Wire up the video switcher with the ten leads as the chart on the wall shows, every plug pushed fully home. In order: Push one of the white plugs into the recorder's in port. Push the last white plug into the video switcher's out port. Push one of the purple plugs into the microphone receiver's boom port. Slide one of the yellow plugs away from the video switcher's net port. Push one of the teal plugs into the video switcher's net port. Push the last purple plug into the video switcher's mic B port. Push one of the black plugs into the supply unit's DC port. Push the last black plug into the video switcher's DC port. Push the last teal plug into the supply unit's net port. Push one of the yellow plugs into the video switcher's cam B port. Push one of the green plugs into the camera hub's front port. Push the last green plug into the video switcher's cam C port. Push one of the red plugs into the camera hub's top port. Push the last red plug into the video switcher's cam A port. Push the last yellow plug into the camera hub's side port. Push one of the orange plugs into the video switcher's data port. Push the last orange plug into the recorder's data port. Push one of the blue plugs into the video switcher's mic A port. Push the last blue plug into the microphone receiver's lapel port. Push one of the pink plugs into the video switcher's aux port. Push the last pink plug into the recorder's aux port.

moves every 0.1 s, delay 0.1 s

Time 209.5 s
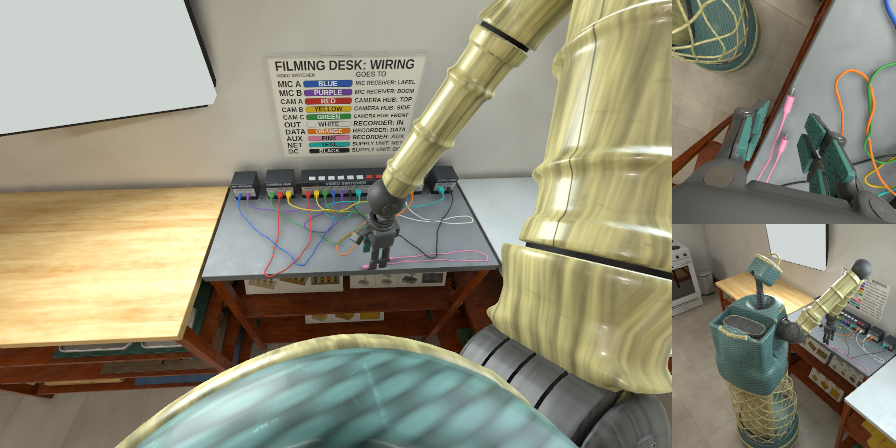C549 R530658357500600501479499598050e577490352 E476549

R500515501
R500523501
R500526502
R500522501
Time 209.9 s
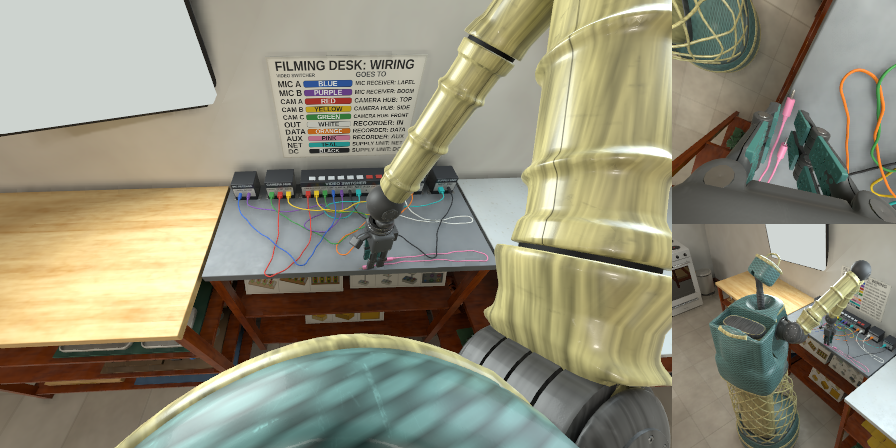C549 R530665358500600500479500598022e574495357 E476549

R500512500
R500504500500501500478
hold
R499499500500500500500
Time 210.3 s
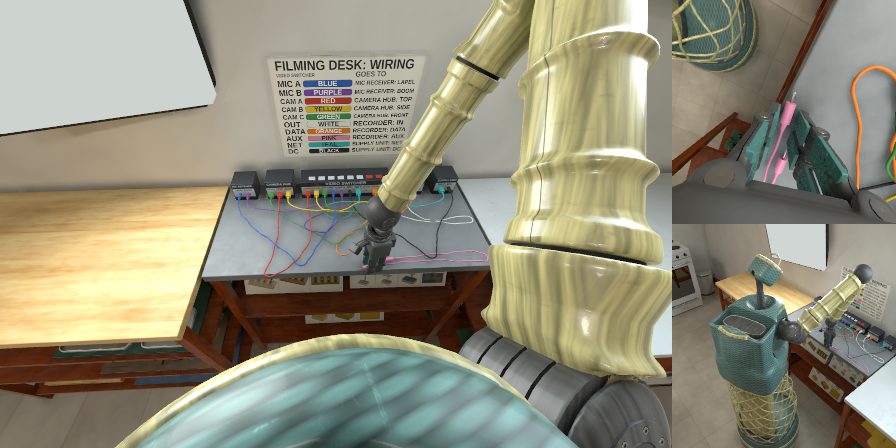C549 R530671358500600500479500598017e574501362 E476549

R500499500
R500495500
R500486500
R500472507500505500500e514479480
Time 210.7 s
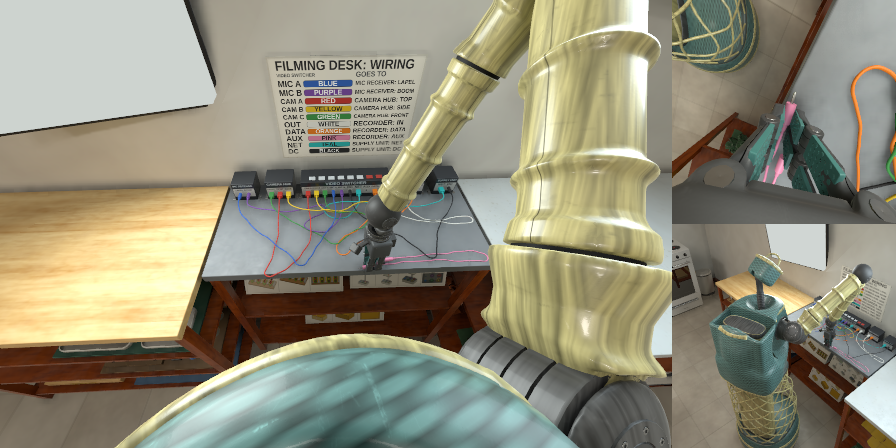C549 R530670358500600500479500598011e574500361 E476549

R499458518500514500500e533475470
R500459532500525500500e534481473
R501471547500535500500e525493485
R500485557499542500500e511503498
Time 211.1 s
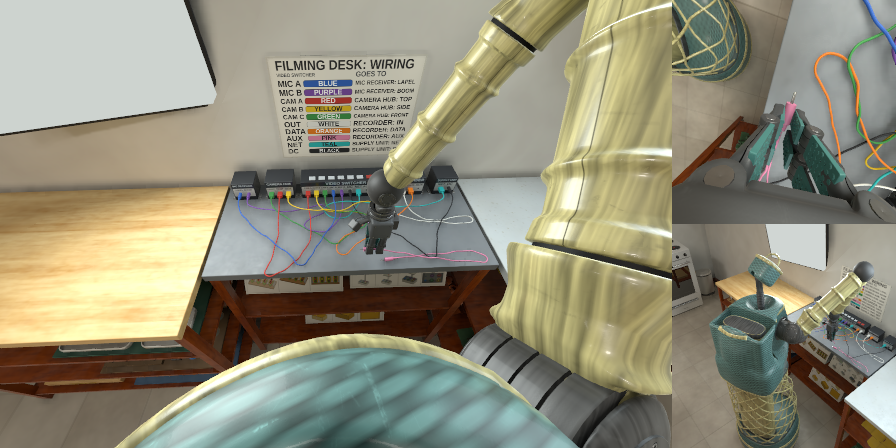C549 R530655366500600501500499600011e584491351 E476549

R501495560500544500500e497507508
R502499560501545499500e489508512
R502499560501545500500e484509513
R501499559501545500500e480510514
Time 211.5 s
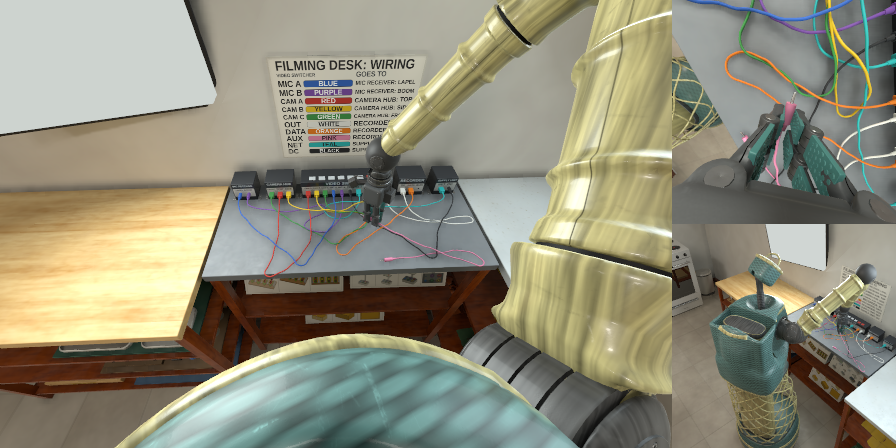C549 R531651392500600500562500578011e586494352 E476549

R501499559501544500500e478510515
R500502553501539500500e477511515
R499505543501531500500e480513515
R500514529501520500500
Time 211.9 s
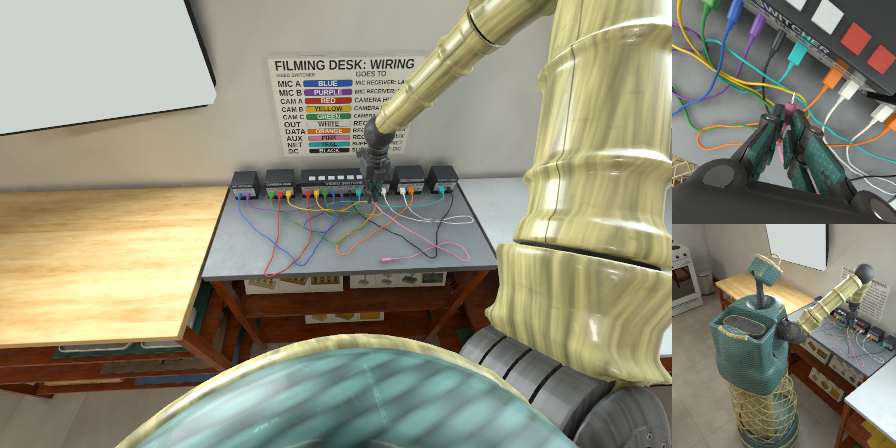C549 R531651417500600499597500524011e578499359 E476549

R500525515501509500500
R500529507
R500522503
R500513501
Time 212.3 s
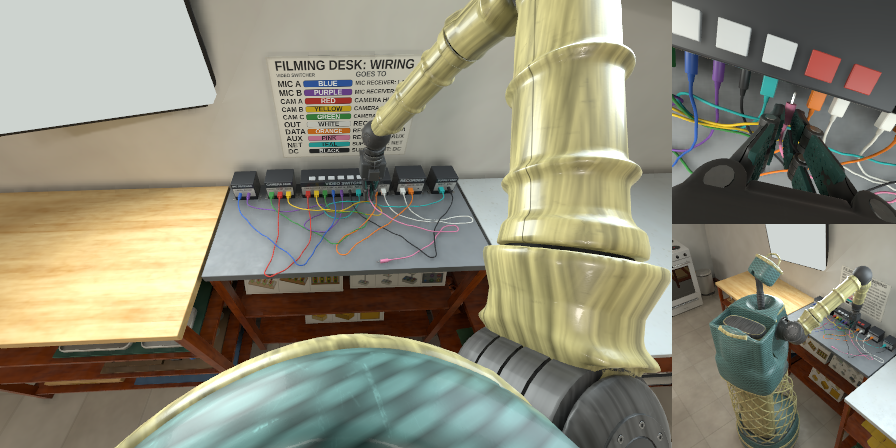C549 R531660426500600500600500505011e572507366 E476549

hold
hold
R500500500
hold
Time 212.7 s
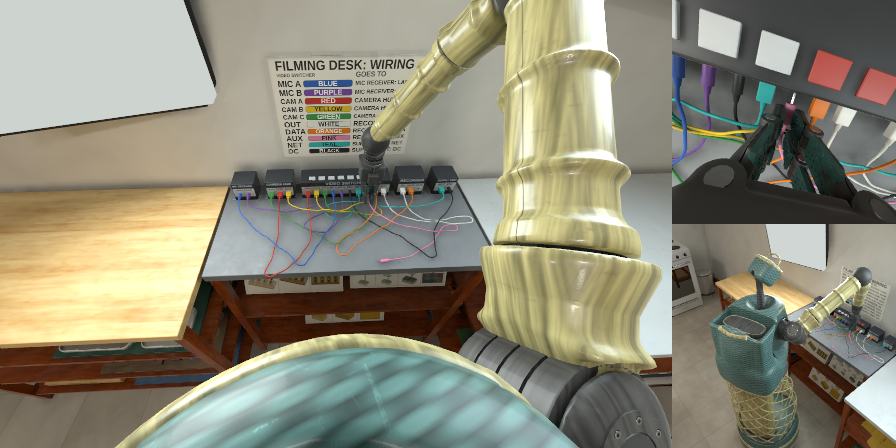C549 R531664427500600500600500505011e571509367 E476549

hold
hold
R499499500
R499499501
R500500503
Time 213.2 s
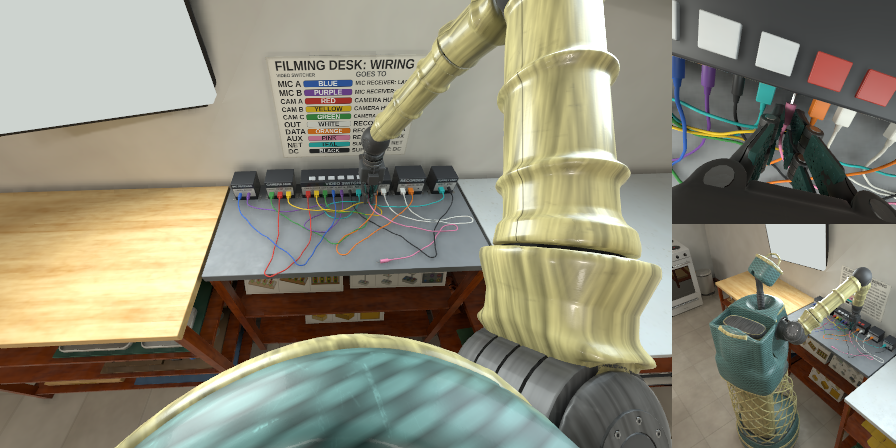C549 R531664427500600500600500505011e571509367 E476549

R500500505
R500500506
R499499506
R499499507
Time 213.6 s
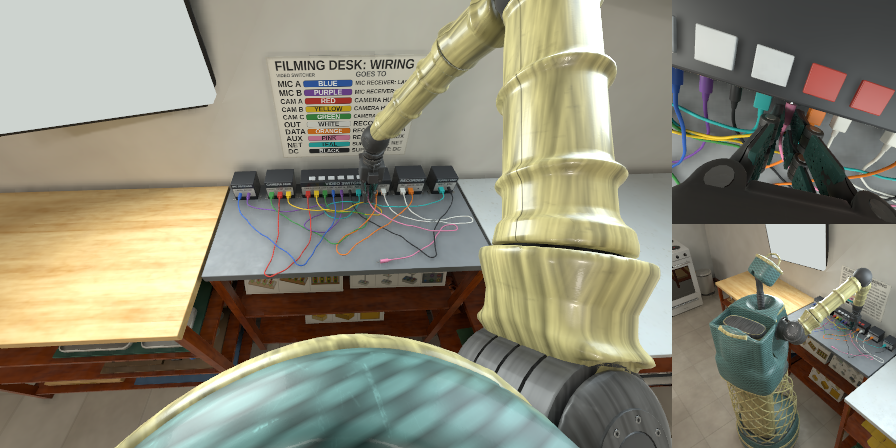C549 R531664429500600500600500505011e571510368 E476549

R499499508
R499498508499500500500
R499498509498500500500
R499499509
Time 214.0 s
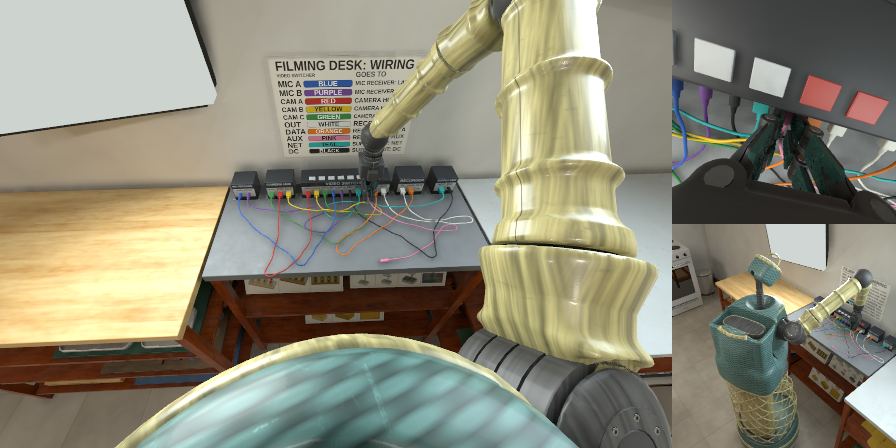C549 R531664431500600497600500505011e572512369 E476549

hold
R499499503
R499499501502500500500
R499499500e500497498
